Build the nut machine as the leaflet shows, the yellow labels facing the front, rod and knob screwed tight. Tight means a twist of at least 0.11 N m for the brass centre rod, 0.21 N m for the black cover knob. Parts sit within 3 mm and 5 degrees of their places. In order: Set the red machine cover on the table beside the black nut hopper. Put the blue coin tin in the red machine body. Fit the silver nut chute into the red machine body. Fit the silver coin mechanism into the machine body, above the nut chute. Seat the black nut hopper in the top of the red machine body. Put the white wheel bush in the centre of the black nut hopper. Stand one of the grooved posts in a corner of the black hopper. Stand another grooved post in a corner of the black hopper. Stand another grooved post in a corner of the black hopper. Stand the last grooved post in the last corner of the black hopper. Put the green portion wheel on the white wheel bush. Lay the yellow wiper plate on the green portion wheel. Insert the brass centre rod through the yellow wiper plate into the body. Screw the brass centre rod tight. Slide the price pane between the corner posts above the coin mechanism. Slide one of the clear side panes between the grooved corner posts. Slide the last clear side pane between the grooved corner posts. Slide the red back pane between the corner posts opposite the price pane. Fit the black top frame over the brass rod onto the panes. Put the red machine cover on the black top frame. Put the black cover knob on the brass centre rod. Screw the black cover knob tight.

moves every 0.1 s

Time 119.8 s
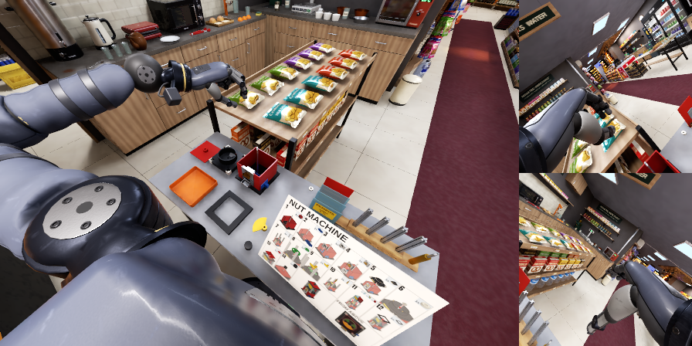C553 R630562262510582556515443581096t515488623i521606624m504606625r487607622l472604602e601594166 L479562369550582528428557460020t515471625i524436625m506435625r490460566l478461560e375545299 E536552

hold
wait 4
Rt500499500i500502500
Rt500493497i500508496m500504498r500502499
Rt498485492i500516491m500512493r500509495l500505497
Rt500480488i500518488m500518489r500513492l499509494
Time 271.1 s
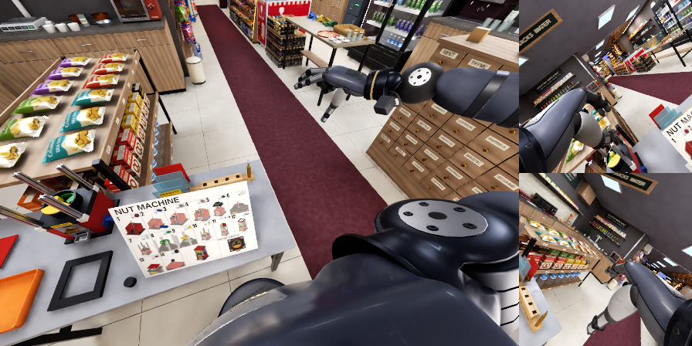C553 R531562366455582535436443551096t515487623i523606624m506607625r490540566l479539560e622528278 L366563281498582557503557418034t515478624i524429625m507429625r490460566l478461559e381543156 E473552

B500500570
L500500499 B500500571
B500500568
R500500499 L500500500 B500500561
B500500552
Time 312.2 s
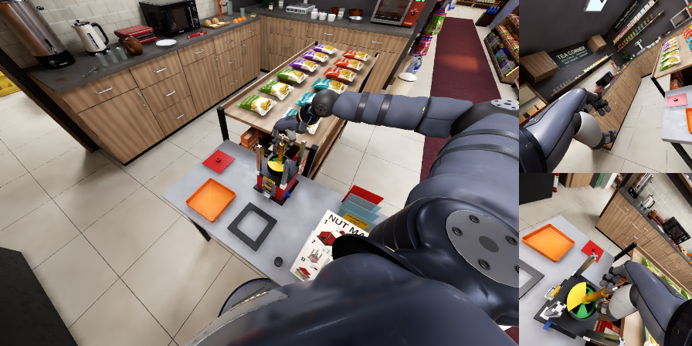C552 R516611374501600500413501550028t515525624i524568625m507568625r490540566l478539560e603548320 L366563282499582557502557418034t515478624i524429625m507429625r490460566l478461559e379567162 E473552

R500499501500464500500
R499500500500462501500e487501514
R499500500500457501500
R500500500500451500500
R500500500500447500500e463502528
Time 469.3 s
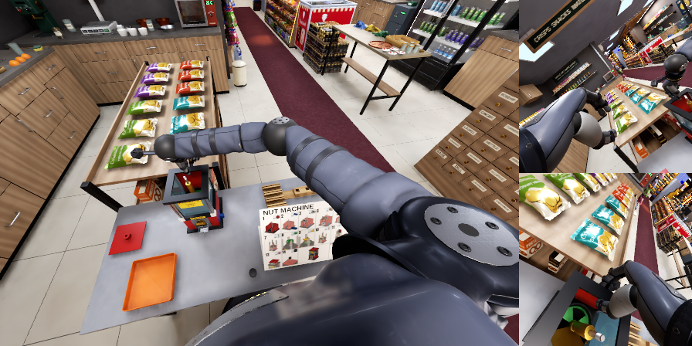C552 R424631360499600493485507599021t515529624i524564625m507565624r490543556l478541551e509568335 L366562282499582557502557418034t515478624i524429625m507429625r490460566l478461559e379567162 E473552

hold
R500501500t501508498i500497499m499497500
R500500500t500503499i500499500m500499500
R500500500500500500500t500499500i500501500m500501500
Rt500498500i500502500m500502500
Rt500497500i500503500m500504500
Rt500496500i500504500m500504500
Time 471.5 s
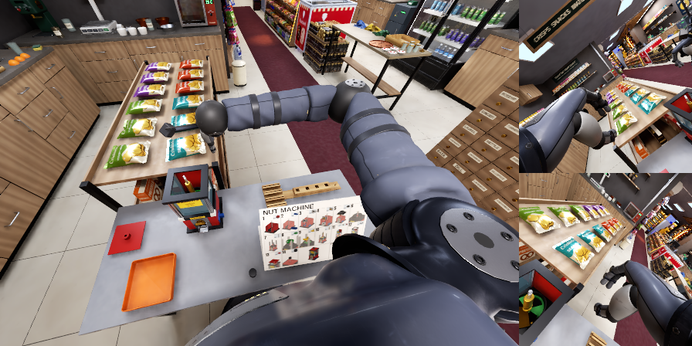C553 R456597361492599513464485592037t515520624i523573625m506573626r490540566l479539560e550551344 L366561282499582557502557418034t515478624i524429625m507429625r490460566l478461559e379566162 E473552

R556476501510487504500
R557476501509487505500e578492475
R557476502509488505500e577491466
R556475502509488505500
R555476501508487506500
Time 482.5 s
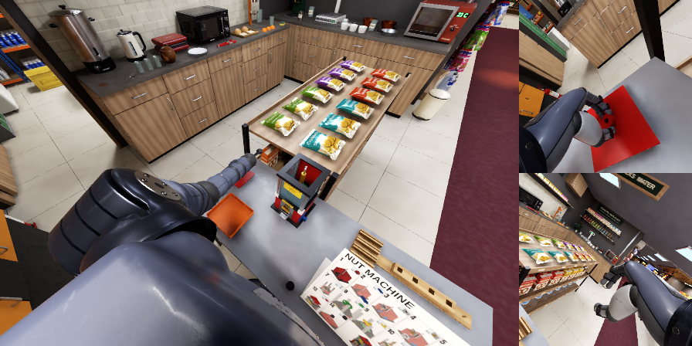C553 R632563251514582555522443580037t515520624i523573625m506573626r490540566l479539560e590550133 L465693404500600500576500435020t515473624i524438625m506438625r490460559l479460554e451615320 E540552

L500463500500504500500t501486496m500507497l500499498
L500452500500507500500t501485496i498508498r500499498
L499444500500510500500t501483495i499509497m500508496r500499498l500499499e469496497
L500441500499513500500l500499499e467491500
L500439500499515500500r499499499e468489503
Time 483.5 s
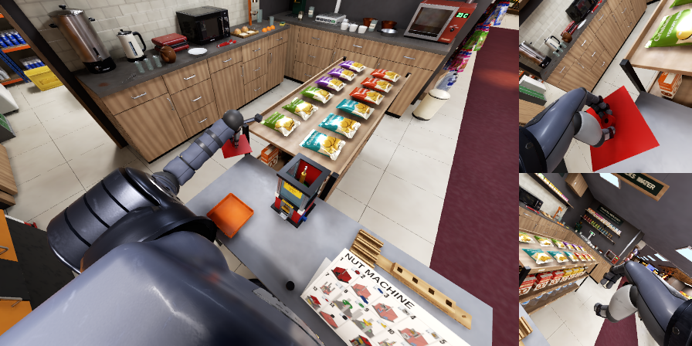C553 R632563251514582555522443579037t515520624i523573625m506573626r490540566l479539560e590550133 L466633404499600500533500406019t515473624i524439625m506438625r490457556l478459551e422606322 E540552

L513442492500520499500e487480512
L521446487500520499500e494483514
L531454480500520500500
L539465474499521500500
L545477471499521500500
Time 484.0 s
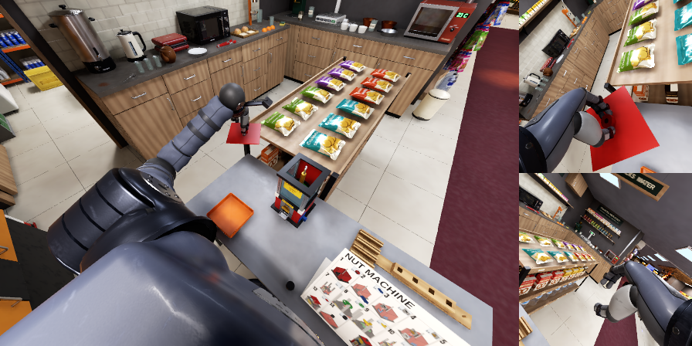C552 R632563251514582555522443579037t515520624i523573625m506573626r490540566l479539560e590550133 L482608393499600500495500400019t515473624i524439625m506438625r490457556l478459551e420598328 E540552

L549487468500520500500
L551492467500519499500
L550493467499519499500
L550492467499519499500
L550492467500518499500
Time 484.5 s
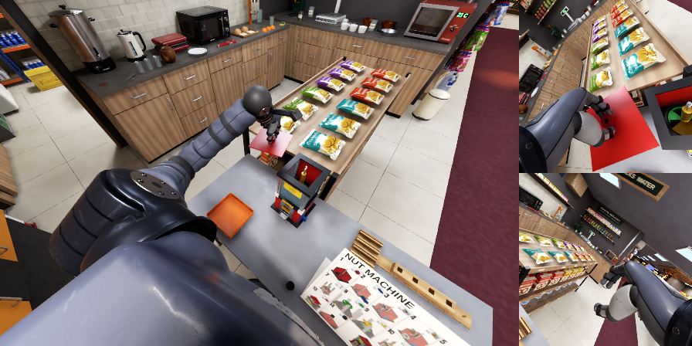C553 R632563251514582555522443579037t515520624i523573625m506573626r490540566l479539560e590550133 L509604375500600500460500408019t515473624i524439625m506438625r490457556l478459551e433600333 E540552

L550493467500517500500
L550494467500516500500t503484495
L550496467500515499500
L547501468499514499500
L534515477499510500500
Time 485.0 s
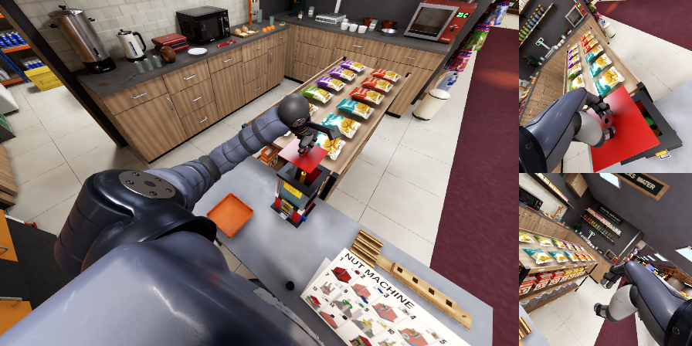C552 R632563251514582555522443579037t515520624i523573625m506573626r490540566l479539560e590550133 L536604358499600500435500424019t516473624i524438625m506438625r490457556l478459551e454602335 E540552

L519528487500506499500
L506529495500503499500
L500522499
L498512500
hold
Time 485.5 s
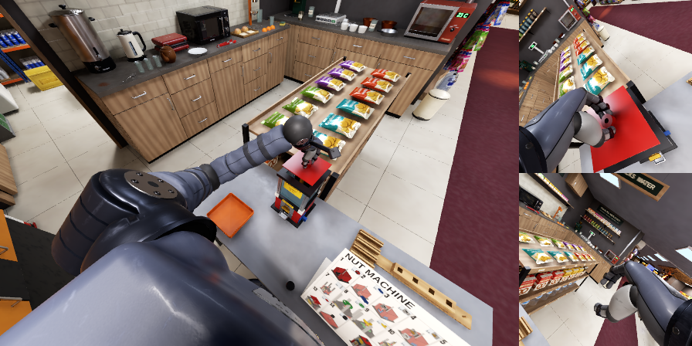C553 R632563251514582555522443579037t515520624i523573625m506573626r490540566l479539560e590550133 L539615356500600500433500426019t516473624i524438625m506438625r490457556l478459551e453607330 E540552

hold
hold
L501499501501499500500
L501499502501498500500
L501501501501498500500
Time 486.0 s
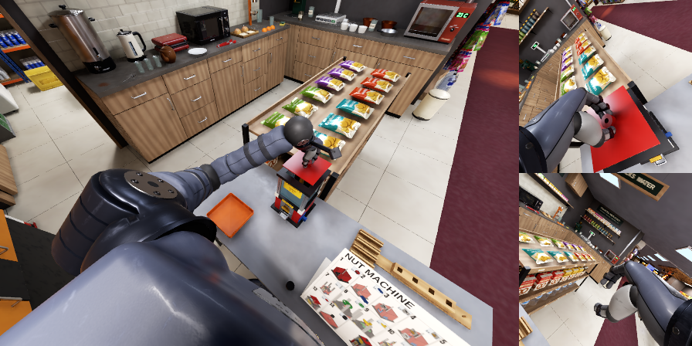C553 R632563251514582555522443579037t515520624i523573625m506573626r490540566l479539560e590550133 L539615356500600501434501425019t516473624i524438625m506438625r490457556l478459551e453607330 E540552

L500504500
L500508499
L500509500
L500506500
hold
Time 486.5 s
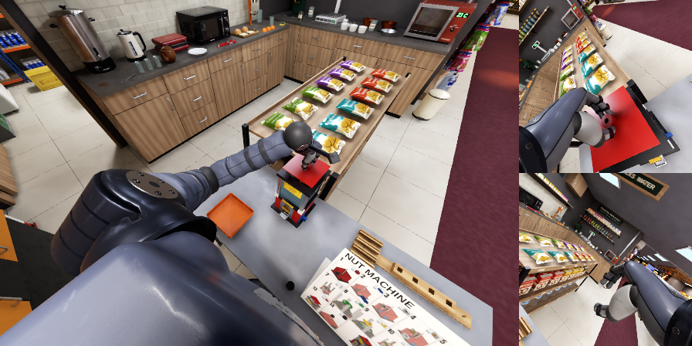C552 R632563251514582555522443579037t515520624i523573625m506573626r490540566l479539560e590550133 L539619356500600502434501425019t516473624i524438625m506438625r490457556l478459551e452608329 E540552

hold
Lt501484496i498508498
L500501500
L499513500
L499524500
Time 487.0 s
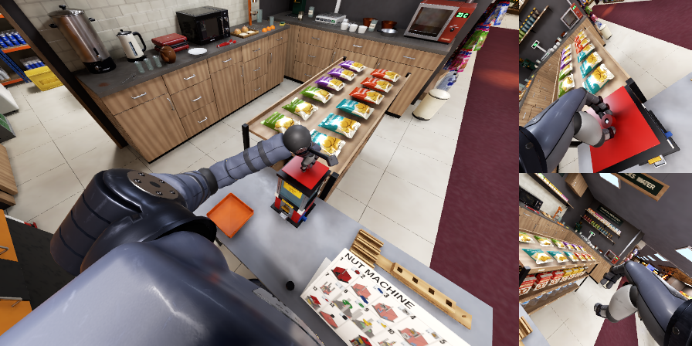C552 R632563251514582555522443579037t515520624i523573625m506573626r490540566l479539560e590550133 L539623356500600501434501425019t516473624i524438626m506438625r490457556l478459551e451609328 E540552

L500518500
hold
L500501499
hold
Lt501487497i499506498m500506497
Lt500496499i500502499m500502499
L500499500t500501500i500499500m500499500
Lt500502500i500498500m500498500
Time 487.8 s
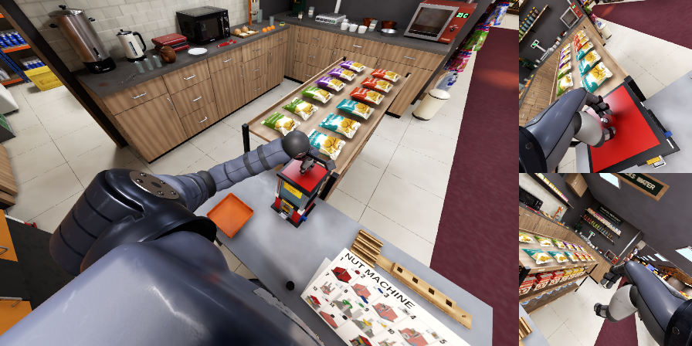C552 R632563251514582555522443579037t515520624i523573625m506573626r490540566l479539560e590550133 L539626356500600501434501425022t515474624i524437626m506437625r490457556l478459551e450610327 E540552

Lt500503500i500497500m500497500
Lt500504500i500496500m500496500
Lt500507500i500490500m500491500r500502504l500500503
Lt500504500r500501503l500501503
Lr500502507l501502506
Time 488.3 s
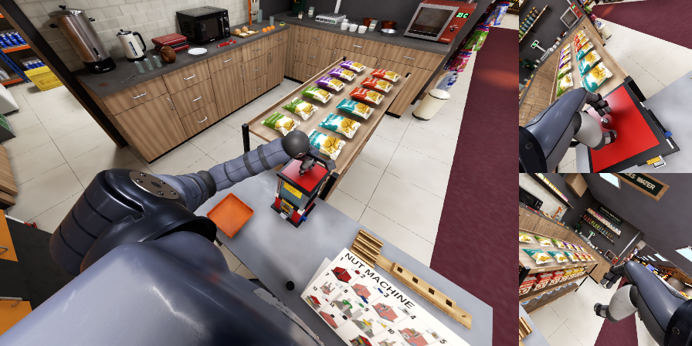C552 R632563251514582555522443579037t515520624i523573625m506573626r490540566l479539560e590550133 L539626356500600502434501425037t515480624i524428626m506428625r490458559l478459553e450610327 E540552

L500498501t500501500i500497500m500497500r500501504l501501503
L500489500t500504500i500496500m500495500r500500504l500500503
L500479500r500500502l500500502
L500471500r500500502
L500467500t500501500r500500502e510487513
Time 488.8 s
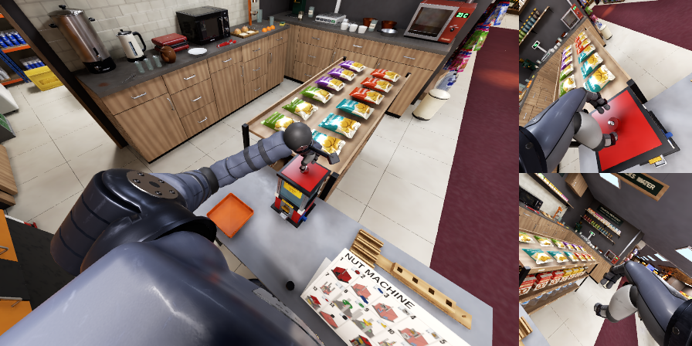C552 R632563251514582555522443579037t515520624i523573625m506573626r490540566l479539560e590550133 L539617356500600502434501425046t515484624i524423626m506422625r490459564l478460558e453608329 E540552

L500466500r500500501l501500501
L500465500500501500500r500501501
L500463500
L499464496500503500500l500501501
L496484478500511500500
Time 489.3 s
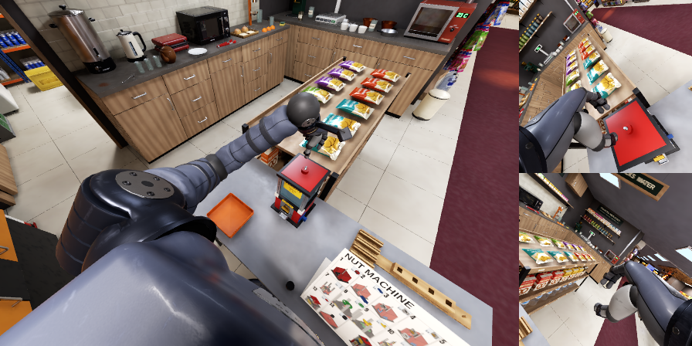C552 R632563251514582555522443579037t515520624i523573625m506573626r490540566l479539560e590550133 L539598356500600502433502426047t515484624i524422626m506422625r490460566l479461559e460600336 E540552

L493508459500519501500
L491525450500524501500
L491533450499527500500
L492537451499529500500
L492538451499531500500
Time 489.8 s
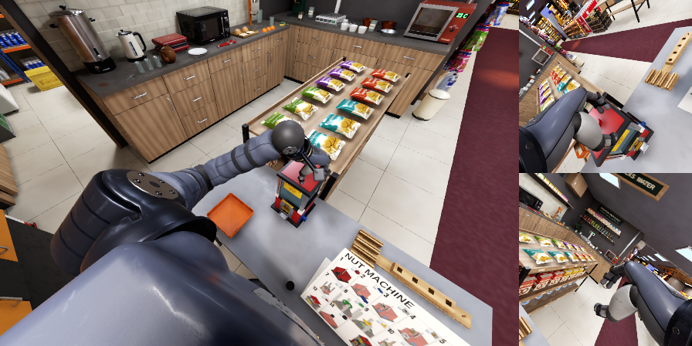C552 R632563251514582555522443579037t515520624i523573625m506573626r490540566l479539560e590550133 L535611331500600502407501463047t515484624i524422626m506422625r490460566l478461560e447608329 E540552

L492538452499532500500
L492537453499532500500
L492536453499533500500
L493537453499533500500
L493538453499532500500
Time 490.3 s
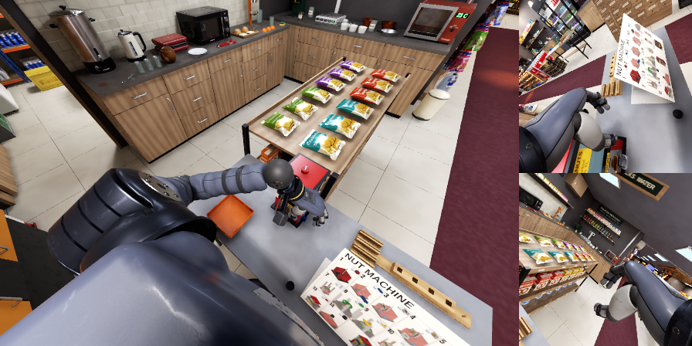C552 R632563251514582555522443579037t515520624i523573625m506573626r490540566l479539560e590550133 L531631305500600501403500524047t515484624i524422626m506422625r490460566l478461560e435611322 E540552

L492537453499532500500
L492537452499531500500
L493538452500529500500
L493540454500527500500
L493542458499525500500
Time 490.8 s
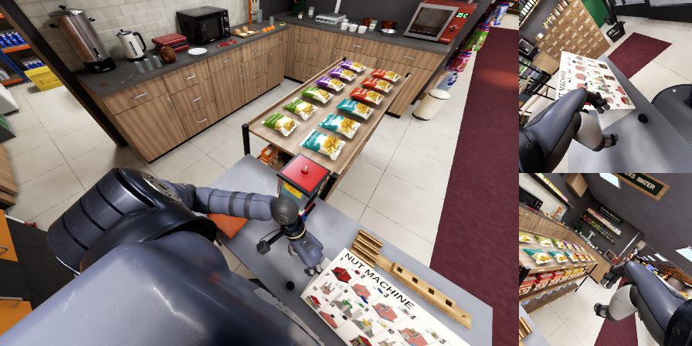C552 R632563251514582555522443579037t515520624i523573625m506573626r490540566l479539560e590550133 L527652278500600501431500573047t515484624i524422626m506422625r490460566l478461560e437615317 E540552

L495544469499520500500
L496546482500513500500
L498544492500507500500e502508488
L499541498
L500539500
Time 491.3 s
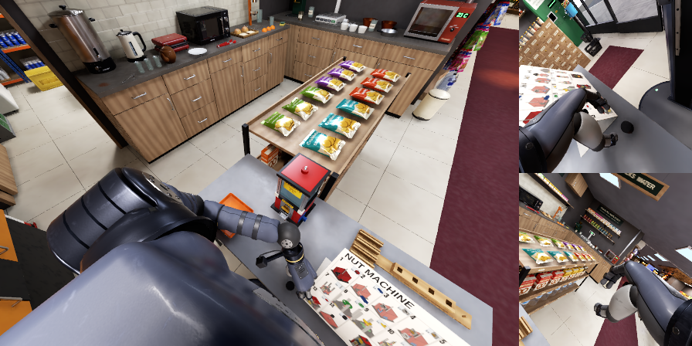C552 R632563251514582555522443579037t515520624i523573625m506573626r490540566l479539560e590550133 L525676269500600500449500586047t515484624i524422626m506422625r490460566l478461560e440620311 E540552

L500537500
L500531500
L500523501
L500512500
hold
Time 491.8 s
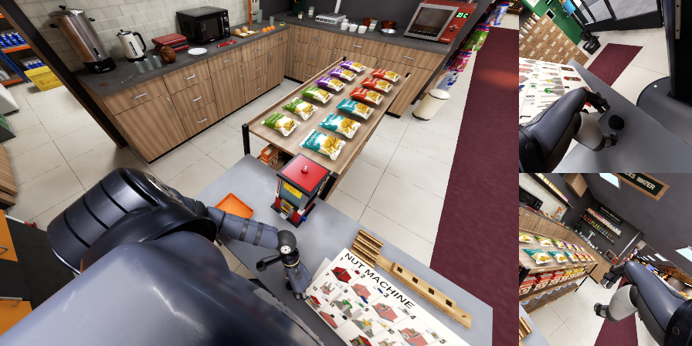C552 R632563251514582555522443579037t515520624i523573625m506573626r490540566l479539560e590550133 L526691269500600500449500586047t515484624i524422626m506422625r490460566l478461560e442622308 E540552

hold
hold
L499508500
L498515499500499501500
L498515499
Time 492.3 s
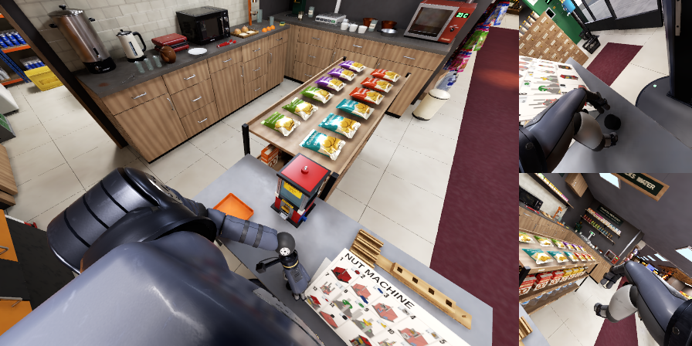C552 R632563251514582555522443579037t515520624i523573625m506573626r490540566l479539560e590550133 L525695269499600500449500586047t515484624i524422626m506422625r490460566l478461560e442622307 E540552

L500512500
L500508500
L500505500
hold
hold
hold
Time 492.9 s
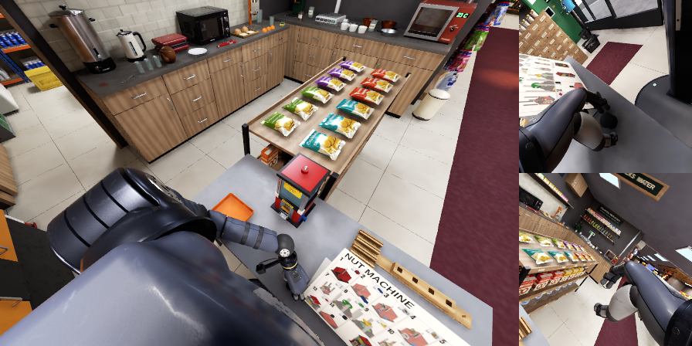C552 R632563251514582555522443579037t515520624i523573625m506573626r490540566l479539560e590550133 L525698269499600500449500586047t515484624i524422626m506422625r490460566l478461560e443623306 E540552

Lt500492500i500509500m500508500
Lt500488500i500513500m500512500
Lt500488500i500512500m500512500
Lt500497500m500505500
Lt500501500i500502499m501500500
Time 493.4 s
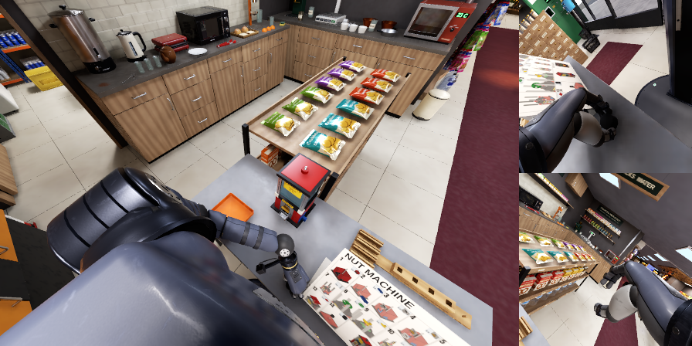C552 R632563251514582555522443579037t515520624i523573625m506573626r490540566l479539560e590550133 L525698269499600500449500586027t515476625i524434626m506433626r490460566l478461560e443623306 E540552

Lt501494498i499505498m500502498r500500499l501499499
Lt502486497i499507498m500505498r500500497l501500497
Lt502483495i499508498m499507497l501500497
Lm500506498r500500497l501500497
Lt501484496i498510497m500507498r500500497l501499497
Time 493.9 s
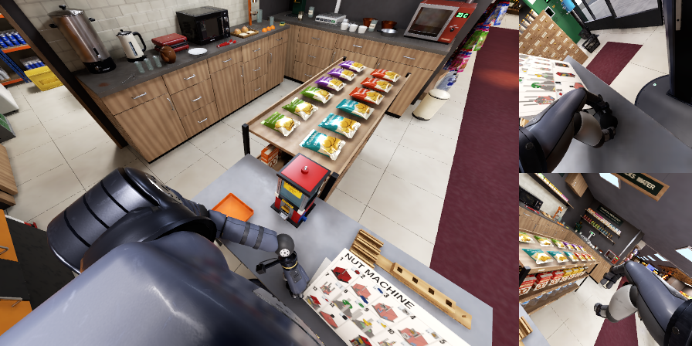C552 R632563251514582555522443579037t515520624i523573625m506573626r490540566l479539560e590550133 L525698269499600500449500586023t515473624i524435626m506434624r490460562l479461556e443623306 E540552

Li498511497
Lr500500497l500500498
Lr500499497l500500498
L500494500
L500484500t502484496i499509498r500499498l500499498
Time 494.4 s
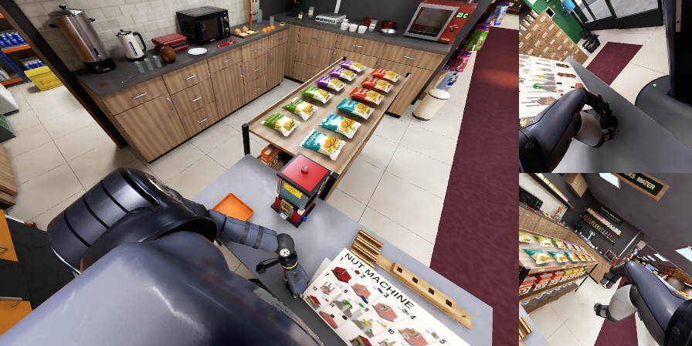C552 R632563251514582555522443579037t515520624i523573625m506573626r490540566l479539560e590550133 L525696269499600500448500586023t514474624i524435625m506435625r490459558l479460553e443623306 E540552

L500476500
L500471500
L499468500i498510497r500499499l500499499
L500467500
L500465502500498500500
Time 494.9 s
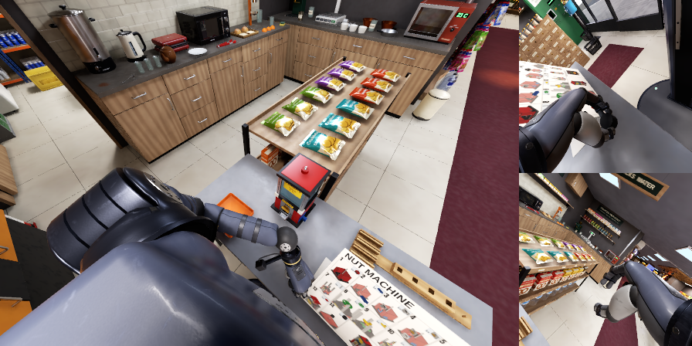C552 R632563251514582555522443579037t515520624i523573625m506573626r490540566l479539560e590550133 L525679269500600500448500586023t514474624i524435626m506435625r490458557l478459551e440620310 E540552

L501460504500495500500t503484496r499499499
L502457512500489500500
L504456525500481500500
L505456534500475500500e485493505
L506458538500471500500
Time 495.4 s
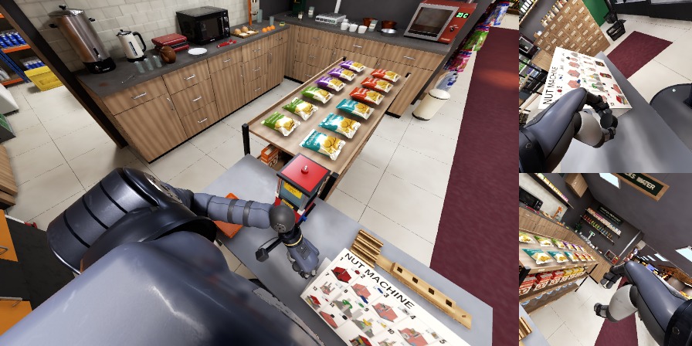C552 R632563251514582555522443579037t515520624i523573625m506573626r490540566l479539560e590550133 L527655281500600500423500564023t515474624i524435626m506435625r490458556l478458551e434616314 E540552

L505461539500470501500
L506462538500470501500
L506464537500470500500
L506466536500469500500
L506467535500469500500
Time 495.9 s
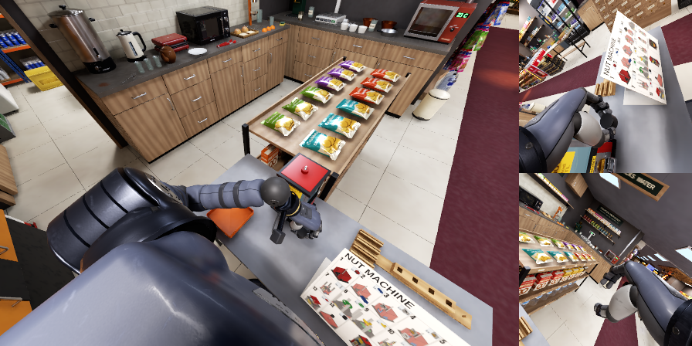C552 R632563251514582555522443579037t515520624i523573625m506573626r490540566l479539560e590550133 L530635301500600499401500511023t515474624i524435626m506435625r490458556l478458551e432615316 E540552

L506467534500470500500
L505467534500470501500
L506466534501469501500e530504504
L506466535501469501500e535503505
L506467535500470500500e538499509
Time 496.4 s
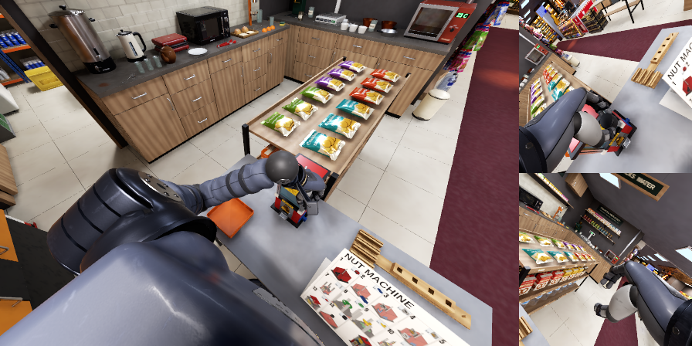C552 R632563251514582555522443579037t515520624i523573625m506573626r490540566l479539560e590550133 L533617320500600499411500454023t515474624i524435626m506435625r490458556l478458551e445616318 E540552

L506466535500470500500
L506465536500469501500
L507465536500471501500e531467538
L508467534501474501500e509438561
L506468535501475501500e498422563
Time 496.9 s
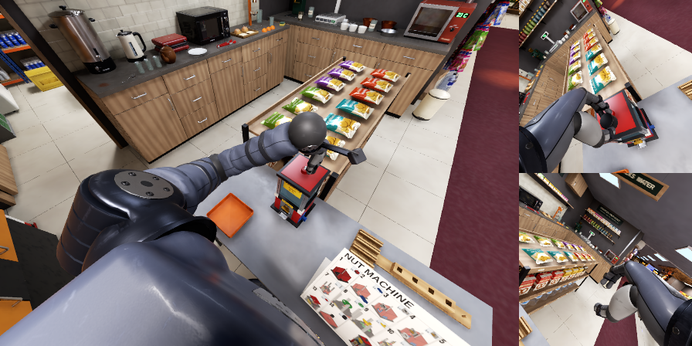C552 R632563251514582555522443579037t515520624i523573625m506573626r490540566l479539560e590550133 L536598340500600500447500415023t515474624i524435626m506435625r490458556l478458551e461601336 E540552

L504467540500475500500e498421549
L504469542499475500500e501431533
L505491531499481500500e497456518
L504517517500489500500e493481507
L501532508501495500500e489497502
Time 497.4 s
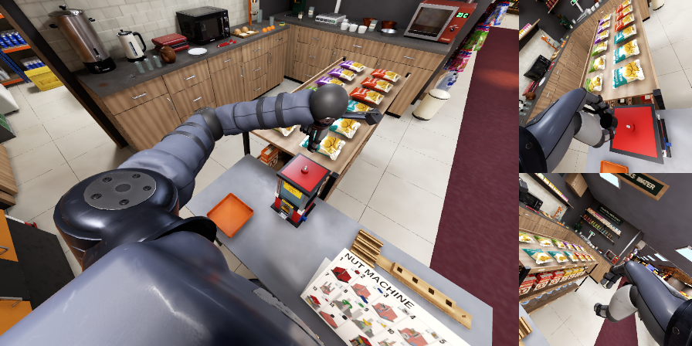C552 R632563251514582555522443579037t515520624i523573625m506573626r490540566l479539560e590550133 L538595356500600499479499402023t515474624i524435626m506435625r490458556l478458551e459572352 E540552

L500536503e490508498
L499538500500500499500e490513496
L499536499
L500530499
L501522500
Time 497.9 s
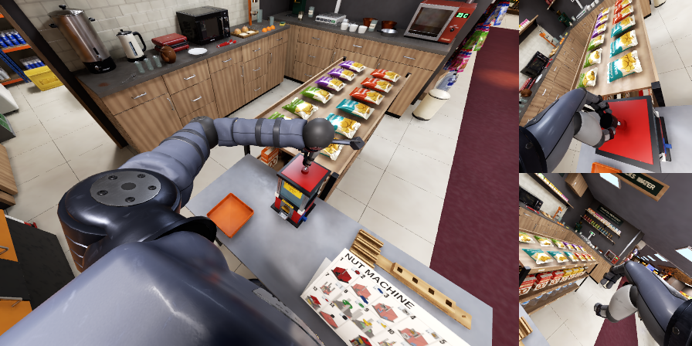C552 R632563251514582555522443579037t515520624i523573625m506573626r490540566l479539560e590550133 L538613356500600499479499402023t515474624i524435626m506435625r490458556l478458551e455578350 E540552

L501511500
hold
hold
hold
L501500500500500499500
L501503500
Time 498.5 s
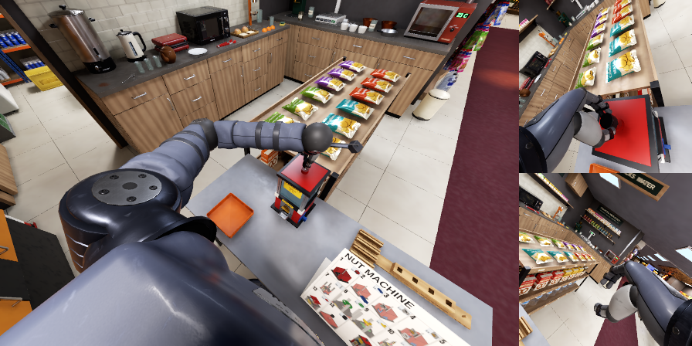C552 R632563251514582555522443579037t515520624i523573625m506573626r490540566l479539560e590550133 L539615356501600500479500402023t515474624i524435626m506435625r490458556l478458551e455579349 E540552

L500506500
L500508500
L500509500
L500507500
hold
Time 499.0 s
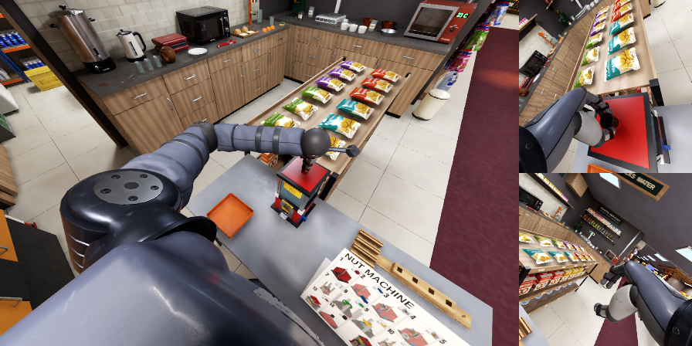C552 R632563251514582555522443579037t515520624i523573625m506573626r490540566l479539560e590550133 L539619356501600499479500402023t515474624i524435626m506435625r490458556l478458551e454581348 E540552

Lt501484496r500499500
hold
hold
hold
hold
L499499499
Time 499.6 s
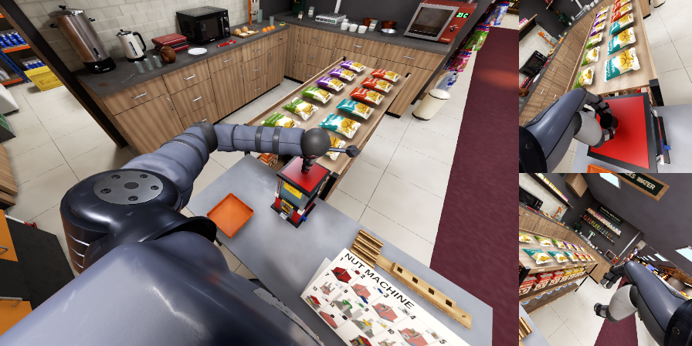C553 R632563251514582555522443579037t515520624i523573625m506573626r490540566l479539560e590550133 L539619356501600500479500402023t514474624i524435626m506435625r490457556l478458551e454581348 E540552

hold
hold
L500502499
L500504499
L499504499
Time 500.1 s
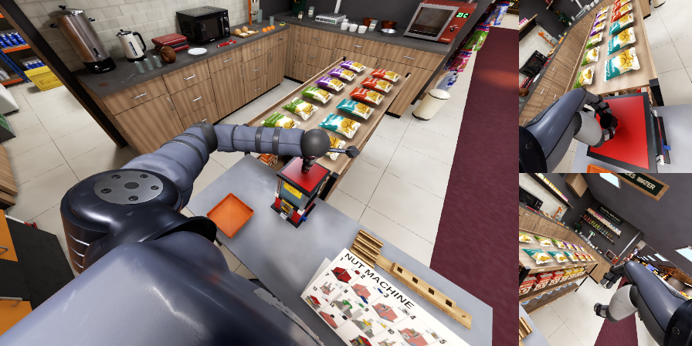C553 R632563251514582555522443579037t515520624i523573625m506573626r490540566l479539560e590550133 L539620356501600500479500402023t514473624i524435626m506435625r490457556l478458551e454581348 E540552

hold
hold
L499502499500508501500t503481494i498513496m500509497
L499502499500518501500t503480494
L500502499499533500500
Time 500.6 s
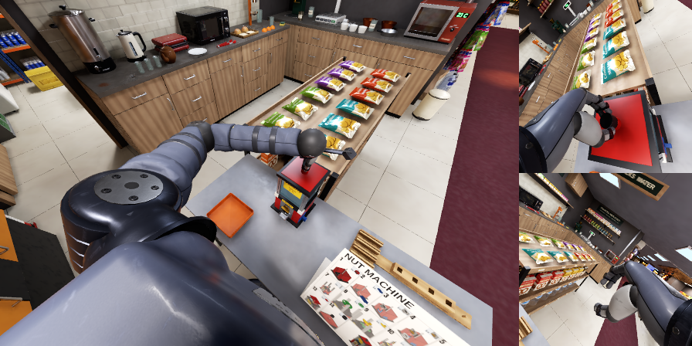C552 R632563251514582555522443579037t515520624i523573625m506573626r490540566l479539560e590550133 L539620356501600500467500406023t515473624i524435626m507435625r490457556l478458551e450580349 E540552

L500502499499547500500t503479494e463483502
L499502499499552500500
L500502499499552500500e473478502
L500502498499548500500e484471505
L500502499500542499500t503481494e494471506
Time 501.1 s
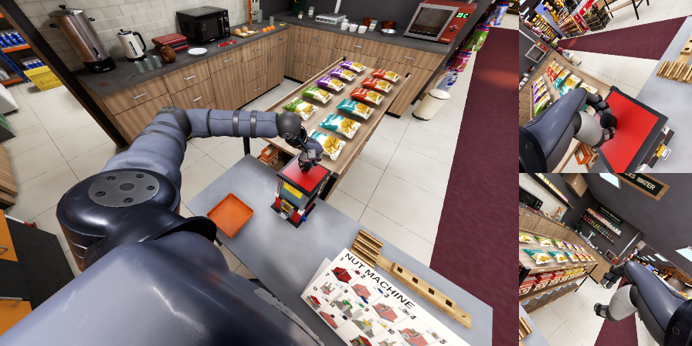C553 R632563251514582555522443579037t515520624i523573625m506573626r490540566l479539560e590550133 L539620356499600499405499467023t515473624i524435626m507435625r490457556l478458551e436568350 E540552

L500502499499539499500
L500502499499539500500
L500502499500539500500
L500502499500541500500
L500502499499546500500
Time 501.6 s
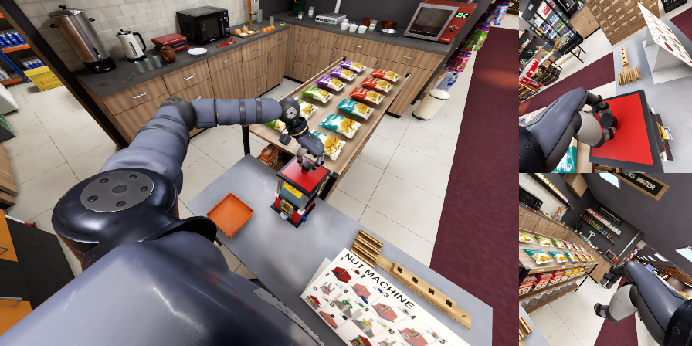C552 R632563251514582555522443579037t515520624i523573625m506573626r490540566l479539560e590550133 L539620356499600500408499540023t515474624i524435626m507435625r490457556l478458551e442566352 E540552

L500502499499551500500e541504503
L500502499500553500500
L500502499500554500500t502479494
L500502499500555501500e556493497
L500501499500551501500
